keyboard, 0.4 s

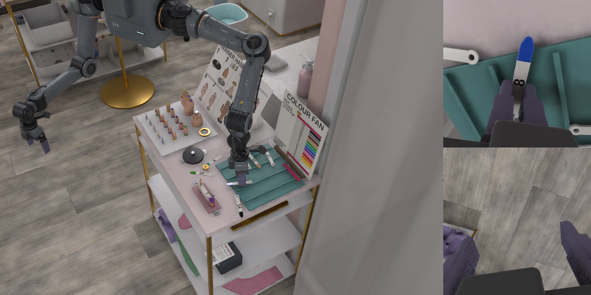R -838 1400 1386, 0 100 0, -86 0 51, 94. L 77 1287 1081, 8 99 -12, -5 12 99, 13. Base. Camera 2097, 0 71 70, 100 0 0

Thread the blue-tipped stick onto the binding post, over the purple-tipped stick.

L> a34 r24 s12 q30 j4 x13
